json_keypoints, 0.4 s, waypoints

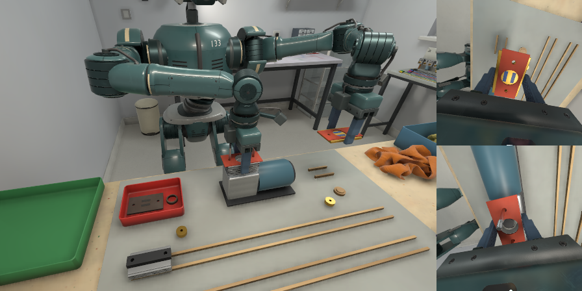R 453 56 926, -1 1 -100, 100 0 -1, 49. L 473 323 994, -1 1 -100, 100 1 -1, 57. Base. Camera 869 -106 1279, -81 19 -56, 23 97 0
{"right": {"points": [454.8, 54.8, 1046.0, 418.4, 56.1, 926.6, 487.8, 56.1, 925.6]}, "left": {"points": [474.0, 322.3, 1114.1, 511.9, 323.7, 993.9, 434.5, 323.3, 994.4]}, "base": [0.0, 0.0, 0.000]}

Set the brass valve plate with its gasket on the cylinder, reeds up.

{"right": {"points": [453.8, 53.8, 1042.6, 427.0, 55.7, 922.5, 480.9, 55.4, 922.6]}, "left": {"points": [479.4, 318.0, 1134.5, 512.6, 318.9, 1014.7, 447.0, 318.5, 1014.4]}}
